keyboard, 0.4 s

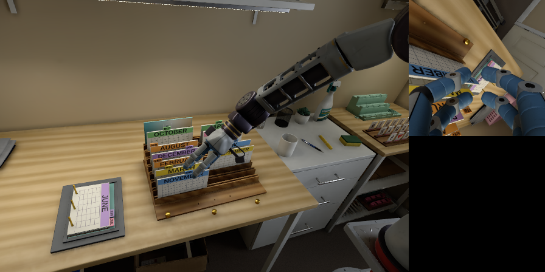R 14 490 505, -62 72 -31, -27 -57 -77, 12, tips 18 -14 147, 18 14 147, -18 13 146, -18 -14 146. Base. Camera 1458, 6 58 81, 100 -10 0

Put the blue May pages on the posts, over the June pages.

> d80 r11 w79 i18 q16 l8 x1
